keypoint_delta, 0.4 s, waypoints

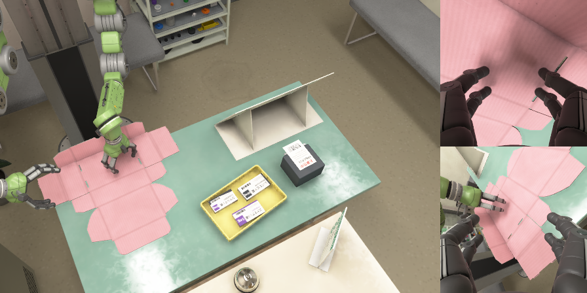R -529 1263 625, 70 61 37, -19 66 -73, 103, tips 19 -60 147, 18 59 147, -18 60 147, -18 -60 147. L -341 1386 801, 0 100 0, 60 0 80, 74, tips 18 45 147, 18 -45 147, -18 -45 147, -18 45 146. Base. Camera 2266, 2 85 53, 100 -3 0

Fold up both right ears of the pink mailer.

R503535466545430454512492541t500499500i500500500m500500500r500500500 L495499509459501522537501479t499499500i500500500m500500500r500500500 B500499500
